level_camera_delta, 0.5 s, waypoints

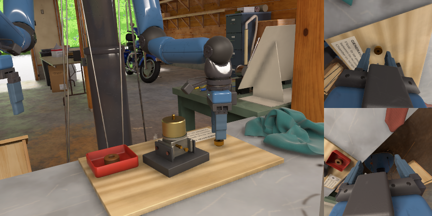R -397 153 646, 0 100 0, -99 0 11, 94. L 141 281 752, 0 100 0, 1 0 -100, 44. Base. Camera 334, -2 26 97, 100 6 0

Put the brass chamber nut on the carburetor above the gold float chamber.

R500500500 L500525499500500500500 B500500500
